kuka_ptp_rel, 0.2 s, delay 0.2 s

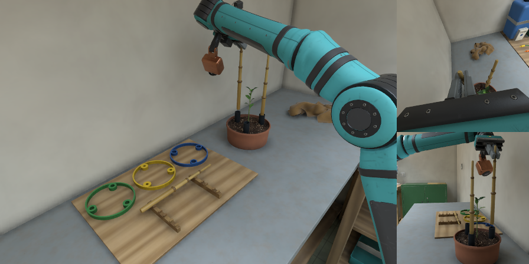R joints 36 23 57 -53 85 -106, 652 -644 394, -31 -76 -57, -93 38 0, 7. Base. Camera 433 347 590, 33 -80 -50, -93 -37 -3

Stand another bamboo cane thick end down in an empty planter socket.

PTP_REL {A1 -0.01, A2 -0.21, A3 1.56, A4 -0.12, A5 -0.79, A6 1.09}
GRIP(0.1)
